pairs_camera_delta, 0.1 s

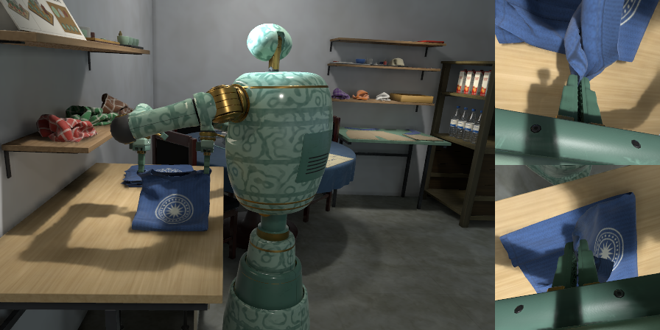R -162 23 1491, -4 100 5, 7 5 -100, 5. L -414 16 1467, -4 100 6, 7 7 -100, 3. Base. Camera 1397, 5 -96 -26

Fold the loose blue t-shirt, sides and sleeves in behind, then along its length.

R: position x=-1 y=+2 z=-4 rotation rx=-0.1 ry=+0.0 rz=-0.1 grip=-5 | L: position x=+0 y=+2 z=-5 rotation rx=-0.1 ry=+0.0 rz=+0.0 grip=-3 | base forward=+3 left=-3 turn_left=+0.0
